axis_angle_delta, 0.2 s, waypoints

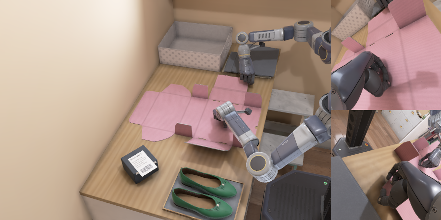R 433 -317 818, 0 -1 -100, -44 90 -1, 17, tips 19 23 107, 17 67 107, 6 44 74, -10 41 66, -21 39 60. L 494 7 796, 1 -1 -100, -32 95 -1, 0, tips 18 -39 104, 20 -50 105, 7 -45 63, -11 -43 56, -22 -42 51. Base. Camera 288 1150 2009, 30 -66 -69, -94 -33 -9

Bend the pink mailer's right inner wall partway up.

right position: 0.2 1.3 1.8; rotation: 0.87 0.40 0.30 1.4; gripper: 0.2; thumb: -0.5 0.8 -0.4; index: 0.0 0.0 0.0; middle: 0.0 0.0 0.0; ring: 0.0 0.0 -0.1; little: 0.0 0.0 0.0
left position: -0.1 0.2 -1.4; rotation: 0.95 0.30 -0.06 1.1; thumb: 0.1 -1.2 -0.5; index: 0.2 0.9 -0.4; middle: 0.0 0.0 0.1; ring: 0.0 0.0 0.1; little: 0.0 0.0 0.0
base: 0.0 0.0 0.0
